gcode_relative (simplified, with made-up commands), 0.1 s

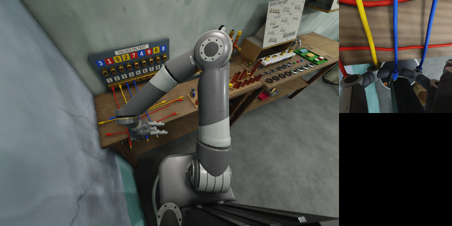R 328 256 -17, 7 -16 -98, 21 -96 17, 27, tips 0 -26 158, 30 125 157, 0 24 160, -30 124 157. Base. Camera 11 148 692, 56 -6 -83, -11 -99 0

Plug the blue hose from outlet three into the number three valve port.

G91 G1 X0.0 Y0.0 Z0.7 A0.2 B-0.8 C0.0 S18.0
M100 (thumb) 0.0 2.6 -0.3
M100 (middle) 0.0 -2.6 0.0
